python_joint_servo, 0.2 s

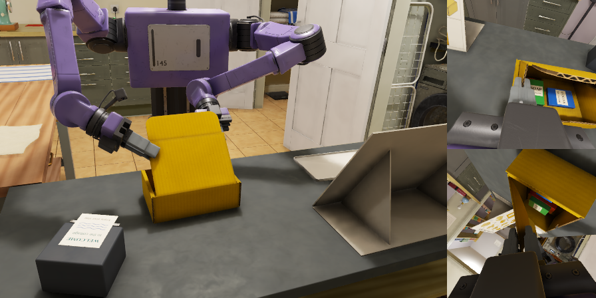R joints 130 15 5 98 -126 60 153, 561 -108 145, 23 84 -49, -70 -21 -68, 15. L joints 96 26 62 124 -121 -112 156, 505 71 119, 87 12 -48, 14 -99 1, 2. Torso joints 791. Base. Camera 1360 -107 521, -89 19 -42, 20 98 3
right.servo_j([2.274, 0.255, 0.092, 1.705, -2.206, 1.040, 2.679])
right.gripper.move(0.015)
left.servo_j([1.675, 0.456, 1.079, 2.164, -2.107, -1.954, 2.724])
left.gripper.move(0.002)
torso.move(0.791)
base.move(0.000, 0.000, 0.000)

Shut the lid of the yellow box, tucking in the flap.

right.servo_j([2.265, 0.252, 0.096, 1.704, -2.200, 1.029, 2.671])
right.gripper.move(0.000)
left.servo_j([1.679, 0.459, 1.081, 2.167, -2.118, -1.934, 2.712])
left.gripper.move(0.000)
